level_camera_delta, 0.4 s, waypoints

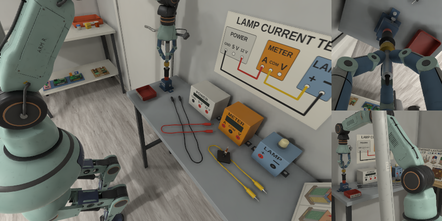R 10 341 748, 0 100 1, -85 0 -52, 8, tips 0 -10 147, 11 6 147, -11 7 147. Base. Camera 1317, 1 68 73, 100 -1 0

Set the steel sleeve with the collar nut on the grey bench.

R500473500500500500492t500513493i485492491m514491491
